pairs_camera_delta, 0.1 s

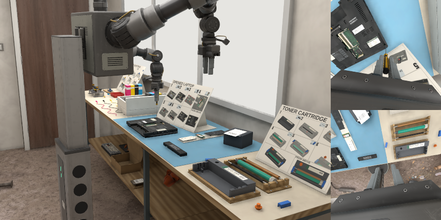R 195 -176 1617, 0 97 24, 48 21 -85, 30. L -58 -72 2371, 0 97 24, 25 -23 94, 14. Base. Camera 1457, 0 -97 -24

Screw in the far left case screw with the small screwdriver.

R: position x=+0 y=+0 z=+0 | L: position x=-1 y=+1 z=+0 rotation rx=+0.1 ry=-29.6 rz=-7.3 grip=-14 | base forward=+0 left=+0 turn_left=+0.0
